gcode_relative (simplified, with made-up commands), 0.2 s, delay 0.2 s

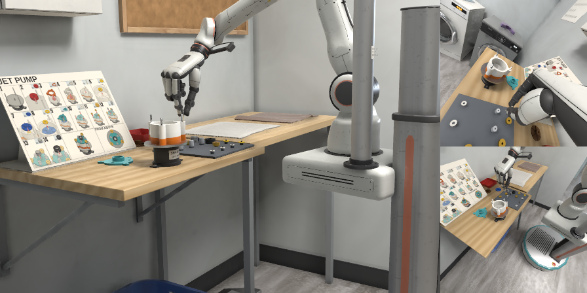R 535 251 988, 1 5 -100, 7 100 5, 0, tips 22 54 176, 23 77 178, 9 63 91, -14 59 82, -31 58 74. Base. Camera -778 1357 1174, 71 -68 -18, -70 -72 -2

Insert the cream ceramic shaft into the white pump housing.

G91 G1 X-25.8 Y38.9 Z14.2 A-0.2 B-0.1 C5.9 S0.2
